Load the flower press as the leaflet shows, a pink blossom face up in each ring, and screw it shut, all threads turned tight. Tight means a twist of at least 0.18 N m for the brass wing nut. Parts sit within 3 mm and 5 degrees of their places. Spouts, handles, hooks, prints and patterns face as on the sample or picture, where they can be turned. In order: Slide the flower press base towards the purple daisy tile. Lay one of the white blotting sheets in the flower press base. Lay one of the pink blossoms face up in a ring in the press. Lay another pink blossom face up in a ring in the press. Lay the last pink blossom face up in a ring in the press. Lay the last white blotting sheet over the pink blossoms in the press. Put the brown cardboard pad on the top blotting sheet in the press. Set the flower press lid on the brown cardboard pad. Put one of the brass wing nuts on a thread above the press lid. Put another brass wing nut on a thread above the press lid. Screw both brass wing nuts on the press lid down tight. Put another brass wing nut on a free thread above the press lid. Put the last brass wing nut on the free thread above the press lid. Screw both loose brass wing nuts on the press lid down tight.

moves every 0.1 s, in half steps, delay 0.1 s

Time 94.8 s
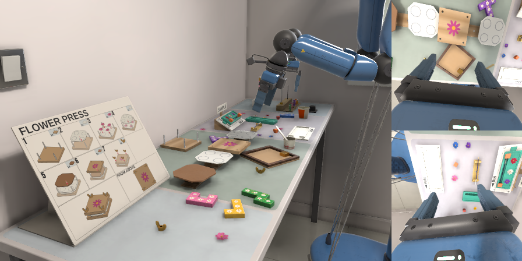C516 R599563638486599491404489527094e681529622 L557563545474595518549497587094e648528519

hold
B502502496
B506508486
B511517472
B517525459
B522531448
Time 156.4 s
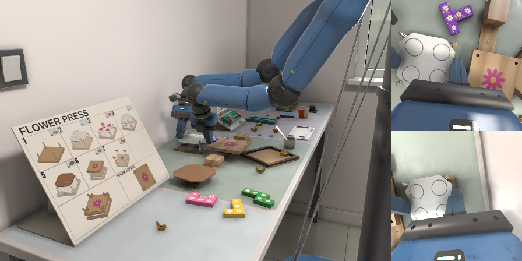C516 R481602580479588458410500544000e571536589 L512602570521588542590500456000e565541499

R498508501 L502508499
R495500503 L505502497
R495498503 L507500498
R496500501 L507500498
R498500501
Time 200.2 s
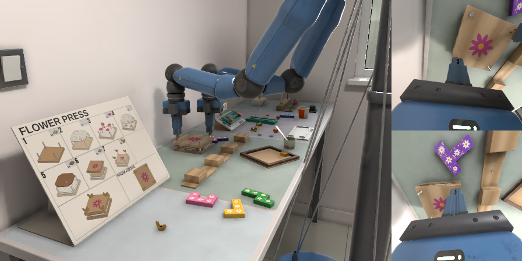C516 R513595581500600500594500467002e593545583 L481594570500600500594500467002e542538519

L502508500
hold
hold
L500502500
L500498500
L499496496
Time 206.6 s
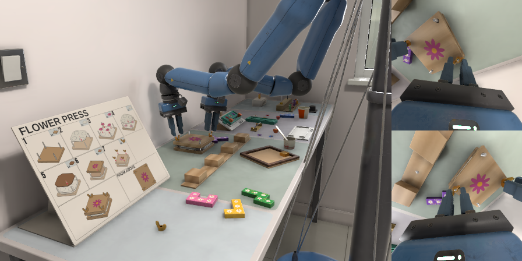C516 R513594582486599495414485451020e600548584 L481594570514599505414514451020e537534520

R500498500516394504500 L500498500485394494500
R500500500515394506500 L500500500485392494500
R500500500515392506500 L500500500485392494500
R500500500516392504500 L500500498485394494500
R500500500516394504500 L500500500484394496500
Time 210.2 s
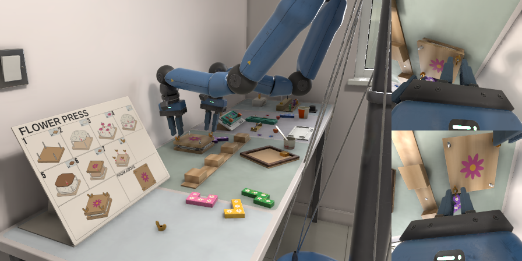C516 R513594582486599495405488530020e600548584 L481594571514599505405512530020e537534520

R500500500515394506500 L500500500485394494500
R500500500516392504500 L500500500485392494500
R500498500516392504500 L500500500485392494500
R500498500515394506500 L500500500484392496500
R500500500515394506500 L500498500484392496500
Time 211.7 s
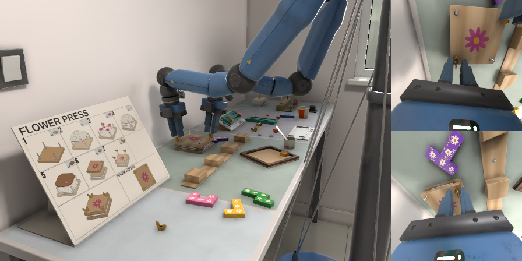C516 R514596582487599495581508442020e601548584 L481596571514599504581491442020e537534520

R500500500484600496500 L500498500513600505495
R502498500485602494495 L502498500515602506495
R500498500485604494500 L502498500515604506496
R500498500484604496497 L500498500515604506500
R500500500484604496500 L500500500514604503500
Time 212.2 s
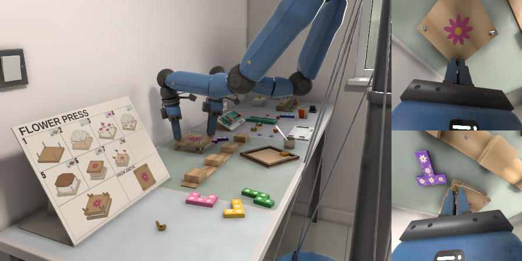C516 R514597582487599495520498402011e601548584 L481597571514599505520502402008e537534520

R500500500485604494504 L500500500514602503500
R500500500485602494500 L500500500515602506500
R500500500485602494500 L500500500515604506500
R500500500487602495500 L500498500515604506500
R500500500486604497500 L500498500515604506500
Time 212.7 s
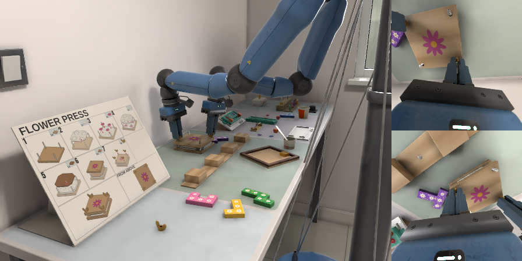C516 R514597582486599495423486438010e601548584 L481597571514599505423514438008e537534520

R500500500484604496497 L500500500513602505500
R500498500484604496500 L502500500513604505500
R500498500485604494500 L502498500516604504500
R500496498486594497510 L500496500514594503512
R498484500494542499500 L502486500506542501500
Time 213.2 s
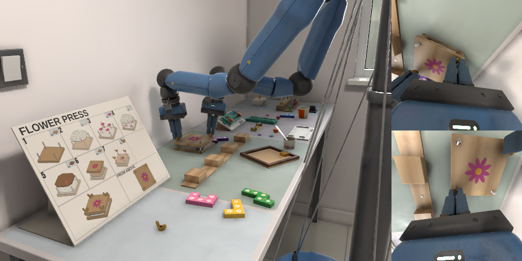C516 R514597582487599495406489533006e601548584 L481597571514599505406511533008e537534520

R498476500502484500500 L502476500498484500500
R500480500509436504500 L500482498490438498500
R502494499513406505500 L500494498487406495500
R502500500515396506500 L502498500485394494500
R500500500515394506500 L500500500485394494500
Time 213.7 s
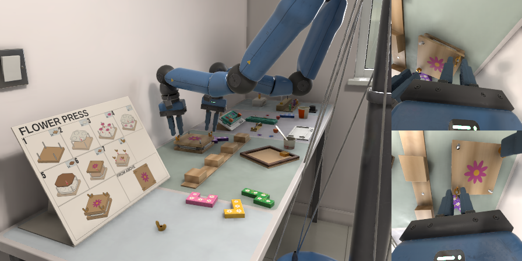C516 R514594582486599495401486511020e601548584 L481594571514599505401513511020e537534520

R500500500516394504500 L500500500485394494500
R500500500516392504500 L500500500484392496500
R500498500515392506500 L500498500484392496500
R502498500515392506500 L500498500485392494500
R502500500516392504500 L500500500485392494500
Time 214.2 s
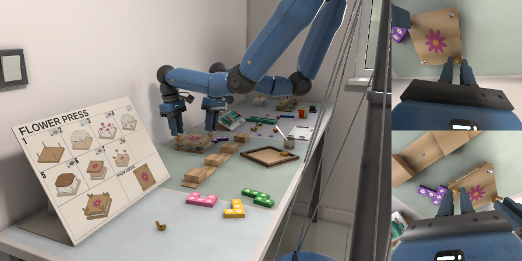C516 R513594582486599495441487420020e601548584 L481594571513599505441512420020e537534520

R500500500516394504500 L500500500485394494500
R498500500515394506500 L500500500485394494500
R500500498515392506500 L500498500484392496500
R502500499515392506500 L500498498484392496500
R502502500515398506500 L502502499487398495500
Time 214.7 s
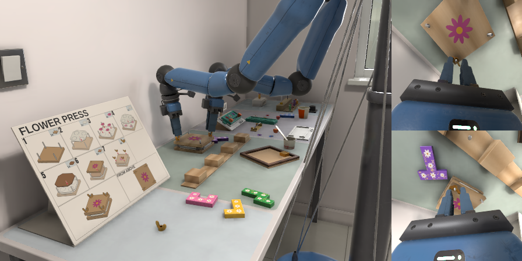C516 R513594582486599495529499404020e600548584 L481594571514599505529500404020e537534520

R500512500512422503500 L502514500491422496500
R500522500506458501495 L500524500494458499495
R500518500498520500500 L500516500501520502500
R500506500490576498500 L500504500509576504500
R500500500486600497500 L500500500516600504500
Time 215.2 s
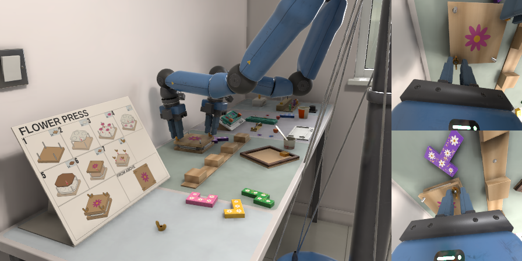C516 R514597582487599495581508442020e601548584 L481597571514599505581492442020e537534520

R502498500485602494500 L500500500516602504495
R502500500485602494495 L500498500515602506500
R500500500484604496500 L500498500515604506497
R500500500484604496500 L500500500513604505500
R500498500485604494500 L500500500513602505504
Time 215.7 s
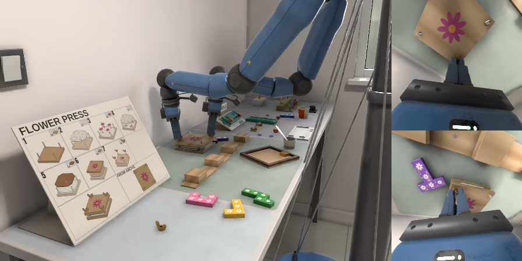C516 R513597582486599495501495400009e601548584 L481597571514599505501505400006e537534520

R500498500485604494500 L500500500516604504500
R500498498484602496500 L500500498516604504500
R500500498484602496500 L500500498515602506500
R500500500485604494500 L500500500515604506500
R500500500485604494500 L500500500513604505500
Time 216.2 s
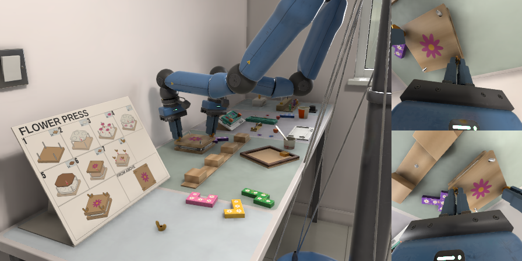C516 R514597582486599495412485455009e601548584 L481597571514599505412515455010e537534520

R500500500485604494500 L500500500513604505500
R500498500487602495500 L502500500515602506497
R498498500486596497500 L500498500516596504500
R498498500492560498500 L500498500510560502500
R500498500498520500500
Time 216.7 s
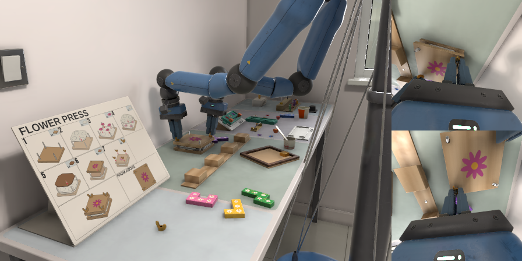C516 R513597582486599495413490549009e601548584 L481597571514599505413510549009e537534520

L502500500500502500504
hold
hold
hold
hold
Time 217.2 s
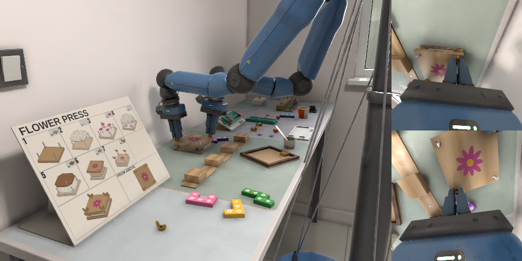C516 R513597582486599496418491556009e601548584 L481597571514599505418509556009e536534520

R499486498502484500511 L499486496498484500511
R497476497504462501500 L497474495494464499500
R497482497509434504500 L497480495490434498500
R500494498513408505500 L499494498487406495500
R502500500516394504500 L500500500485394494500
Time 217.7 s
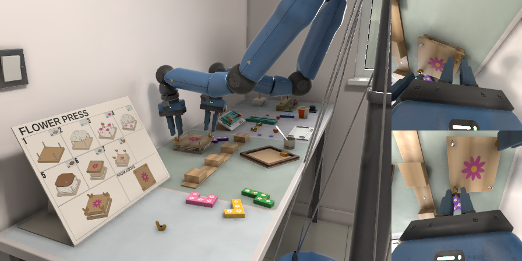C516 R513594581486599495405488530020e600548584 L480594570514599505405511531020e537534520

R500500500516392504500 L500500500485392494500
R500500500515394506500 L500498500485394494500
R500500500515392506500 L500500500485394494500
R500500500516392504500 L500500500485392494500
R500498500516394504500 L502500500485392494500
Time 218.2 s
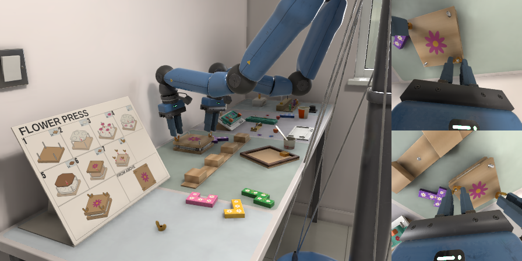C516 R513594581486599495433487427020e600548584 L480594570514599505433513427020e536534520

R500500500515392506500 L500498500484392496500
R500500500515392506500 L500498500484394496500
R502500500515394506500 L502500499485394494500
R502498499515394506500 L502500499485392494500
R500500498516392504500 L500500500485392494500
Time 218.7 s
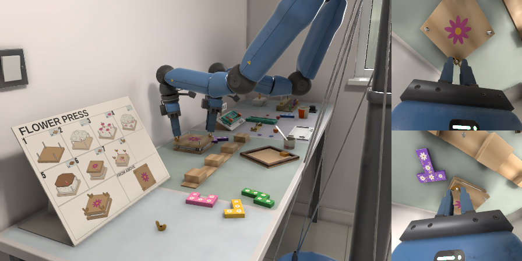C516 R513594581486599495529499404020e600548584 L480594570513599505529501404020e537534520

R500502500516398504500 L500502500487398495500
R500512500511422505500 L500514500488422497500
R500522500505458503495 L500522500494458499495
R502518500498520500500 L500516500504520501500
R500506500491576496500 L500506500512576503500
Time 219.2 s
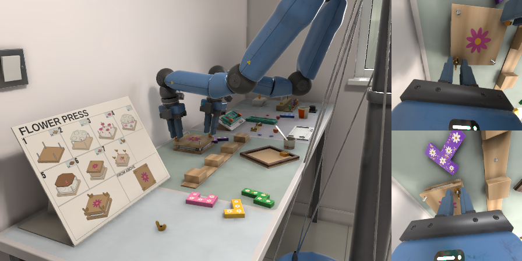C516 R513597581486599495581508442020e600548584 L480597570513599505581492442020e537534520

R500500500485600494500 L500500500513600505500
R500498500484602496500 L500498500515602506500
R500498500486602497495 L500498500516602504495
R500498500485604494500 L500498500515604506500
R500500500485604494497 L500498500515604506497
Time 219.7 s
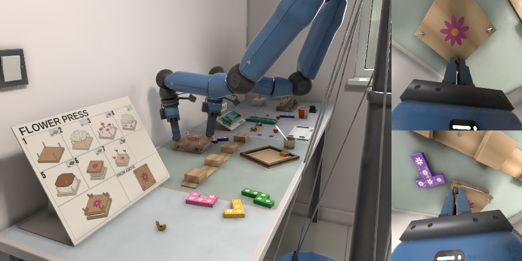C516 R513598581486599495501495400011e601548584 L480597570514599505501505400010e536534520

R500500500484604496500 L500500500513604505500
R502500500484604496504 L500500500513604505504
R502500500485604494500 L502500500515604506500
R500500500485602494500 L502500500516602504500
R500500500485602494500 L500500500514602503500
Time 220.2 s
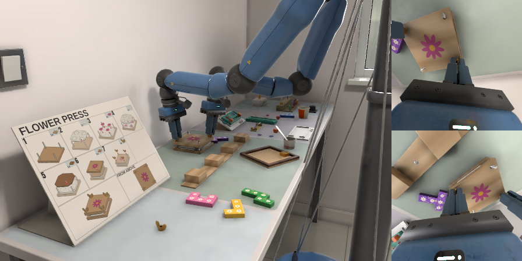C516 R513597581486599495422486438006e601548584 L480597570513599505422514438008e537534520

R500500500484604496500 L500498500513604505500
R500500500486604497500 L502498500515604506500
R500498500487602495500 L502498500516604504500
R500498500487596495500 L502498500514596503500
R500498500490560498500 L500498500509560504500
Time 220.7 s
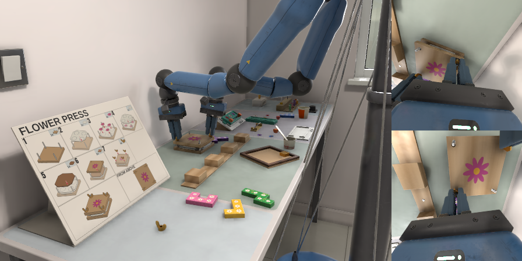C516 R513598581486599496409489541010e601548584 L480597570514599505410511541010e536534520

hold
L502500499500502500500
R500500500500500500500
hold
R500496500502498500510 L500498500500498500510
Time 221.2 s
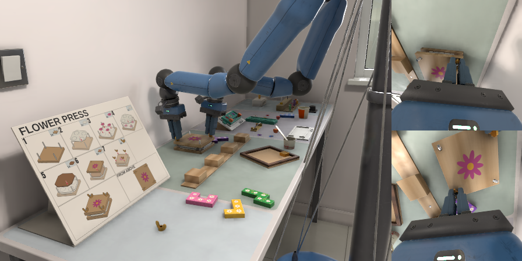C516 R513598581486599495418491556010e600548584 L480597570514599505418509557010e536534520

R503486503504486501500 L503486505498486500500
R505476503503470503500 L504476509496470499500
R503482503507442504500 L502482507493442496500
R502494500512416503500 L501492502489416495500
R500500500514404503500 L500498500487406495500
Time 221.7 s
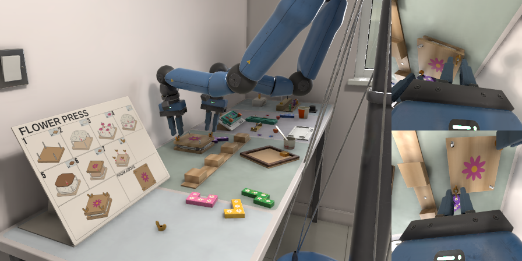C516 R514594582486599495404487525020e601548584 L481594571514599505404512525020e537534521

R500500500513402505500 L500500500485404494500
R500500500513402505500 L500500500485402494500
R500500500515404506500 L500498500486402497500
R500498500515404506500 L500500500486402497500
R500498500514402503500 L500500500487402495500
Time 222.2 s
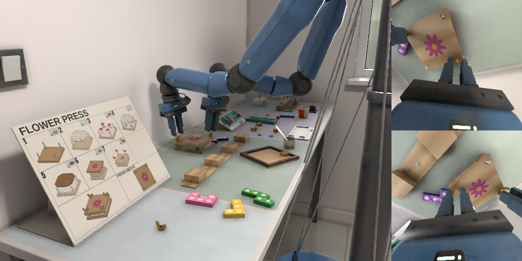C516 R513594582485599495424486437020e601548584 L481594571514599505424514437020e537534521

R500500500514402503500 L500498500487404495500
R500500500513402505500 L500500500487404495500
R500500498513404505500 L500500500487402495500
R500500500515404506500 L500500500486402497500
R502500500516402504500 L500498500486402497500
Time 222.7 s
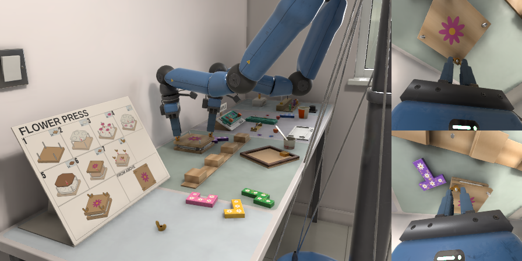C516 R513594582486599494506495400020e601548584 L480594572514599505506504400020e537534521

R502498500516402504500 L502498500487404495500
R500498500513402505500 L500500498487404495500
R500502500513408505500 L500502500487406495500
R500516500512428503500 L500514500488426497500
R500526498508454502495 L500524500492454498495
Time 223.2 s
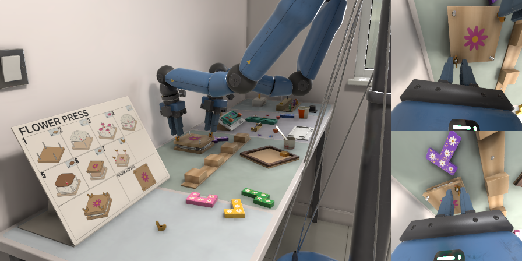C516 R513595582486599495582508443020e601548584 L481595572514599505582492443020e537534521

R500518500502480500500 L500518500498480500500
R502506500498504500500 L500506500502504500500
R500498500494546499500 L500502500508546502495
R500498500488586497495 L500500500511586505500
R500500500485602494500 L500500498513602505497
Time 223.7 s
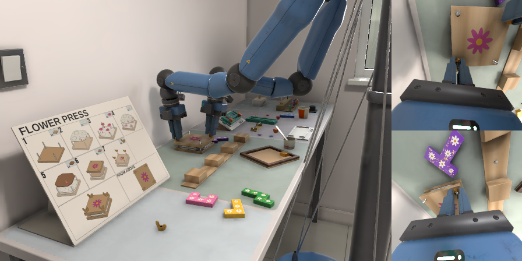C516 R513598582486599495576507435009e601548584 L481598572514599505575493435010e536534521

R500500500485606494497 L500500500516606504500
R500500500485606494500 L500500500516606504500
R500500500484606496500 L500500500515606506497
R502500500485606494500 L500500500515606506500
R500500500485606494497 L502500500515606506500
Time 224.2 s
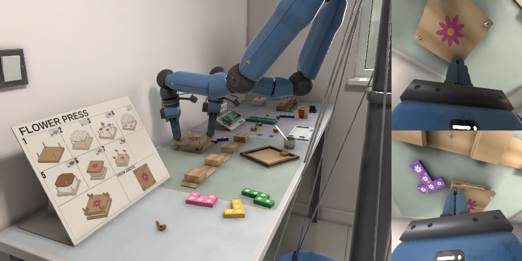C516 R514598582486599495485493401006e601548584 L480598571513599505485507401005e537534521

R500500502484606496500 L502500500515606506505
R500500502484606496500 L502500500516606504500
R500500500485606494505 L500500500516606504500
R498500500485606494500 L502500500516608504500
R498500501484606496500 L502500500515606506500
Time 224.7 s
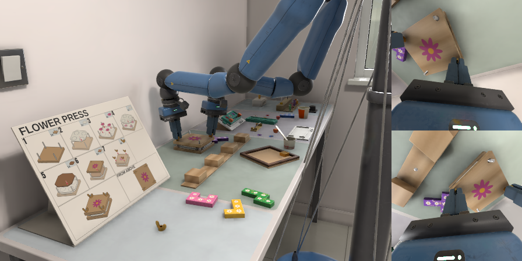C516 R514598582486599496409486462005e601548584 L480598571514599505409515462005e536534521

R500500502484608498500 L502500500516606504500
R500500500484608498500 L504500499514606503500
R500500500486598497500 L504500499514598503500
R498500500490560498500 L502500500510562502500
R498500500496522499500
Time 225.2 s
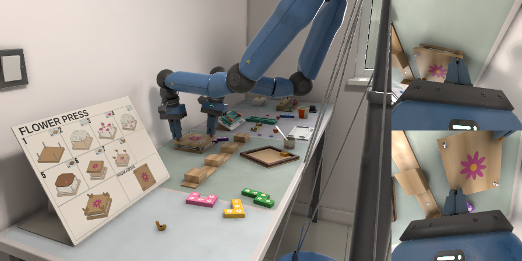C516 R514598582486599496413490548005e601548584 L481598572514599505413510548005e536534521

L502500500500504500500
hold
R500500500501498502510 L502500500500498498510
R500500500501490502500 L502500500499490498500
R498500500502482500515 L502500500496482499515
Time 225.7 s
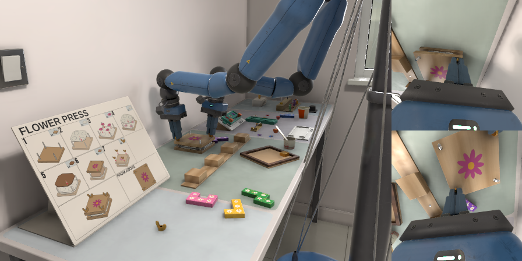C516 R514598582486599496417491556005e601548584 L481598572514599505417509555005e536534521

R498500500502486500500 L500500500498486500500
hold
hold
R502498500500498500500 L502496500500498500500
R503486503502488500500 L504484501498486500500
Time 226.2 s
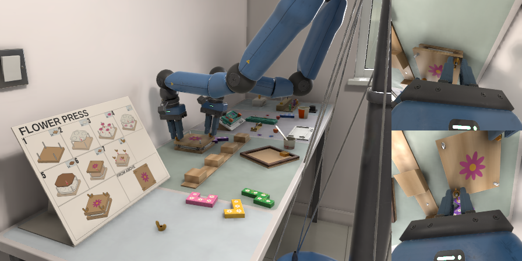C516 R513598582486599495413490549020e601548584 L481598572514599505413510549020e536534521

R503474505504470501500 L503474503494468499500
R501480504509440504500 L501480502491438496500
R501492502513412505500 L500492502489412495500
R500498500516400504500 L500498500487400495500
R499500498516398504500 L500500500485398494500
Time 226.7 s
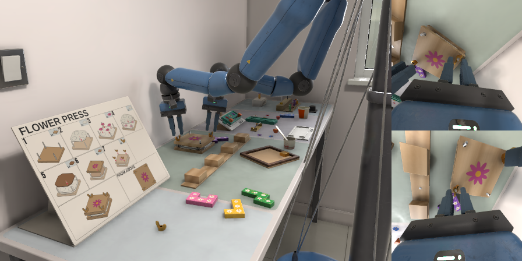C516 R514594583485599495401486507020e601548584 L481594572514599505401514505020e537534521

R500500498513396505500 L500500500485396494500
R500500500513396505500 L500500500484396496500
R500500500516398504500 L502500500484398496500
R500498500516398504500 L502498500485398494500
R502498500515398506500 L500498498487398495500
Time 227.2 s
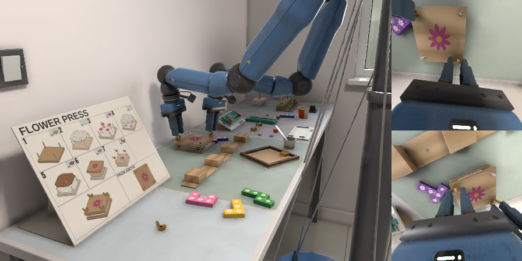C516 R514594583486599495450489414020e601548584 L481594572514599505451511414020e537534521

R500500500515398506500 L499500498487398495500
R500500498516396504500 L500500500485396494500
R500498500516396504500 L500500500484396496500
R500500500513398505500 L500500500484398496500
R502502500513402505500 L500502500487402495500
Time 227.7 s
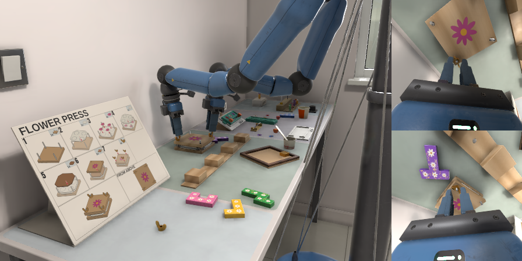C516 R514594583486599495544502410020e601548584 L481594572513599505546498411020e537534521

R502514500512424503500 L500514500490424498500
R500526500508452502495 L500524500494452499495
R500520500 L502518500
R500506500500502500500 L500506500500502500500
R500500500494534499500 L500500500504534501500
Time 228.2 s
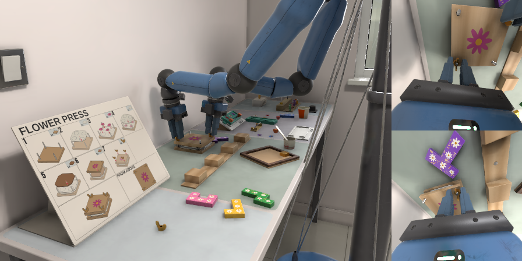C516 R514598583487599495581508442020e601548584 L481598572513599505582492444020e537534521

R500498500490564498495 L500498500510564502495
R502498500488576497500 L500500500511576505500
R500498498491572496497 L500500498509572504497
R500500498495546497500 L500500500506546501500
R500500500498516500497 L500500500502516500497
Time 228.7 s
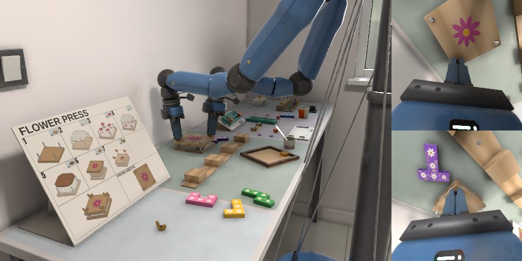C516 R514598583487599495541501409006e601548584 L481598572513599505542499409005e537534521

hold
hold
R500500502496524499505 L502500499504522501505
R500500502492546498500 L502500499506546501500
R500500502492554498500 L502500499508554502500
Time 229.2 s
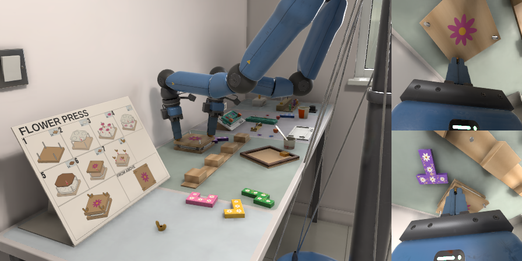C516 R514598583487599495528498404005e601548584 L481598572513599505529501404005e537534521

R500500502494552499500 L502500500508552502500
R500500500496534499500 L502500500504534501500
hold
hold
hold
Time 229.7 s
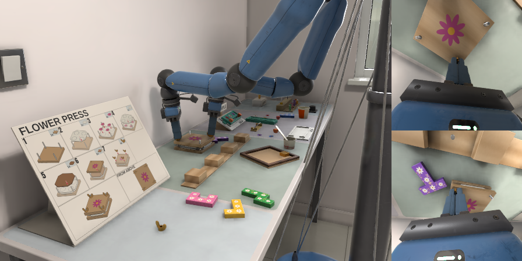C516 R514598583486599495494494400005e602549584 L481598572514599505496506400005e537534521

hold
R498500501496524499500 L502500499504524501500
R498500501494546499500 L502500499508548502500
R498500501492554498500 L502500499508556502500
R498500501492552498500 L502500499508552502500
R500500502494534499500 L502500500504532501500
